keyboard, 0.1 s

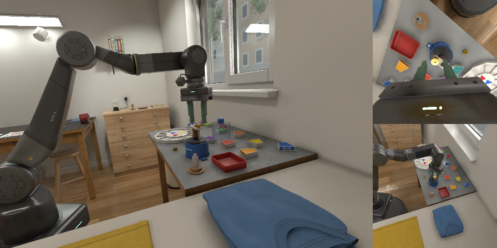R 34 128 665, 0 100 0, -85 0 52, 40. Camera 280, -2 21 98, 100 8 0

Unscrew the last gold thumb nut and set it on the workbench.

> a1 f4
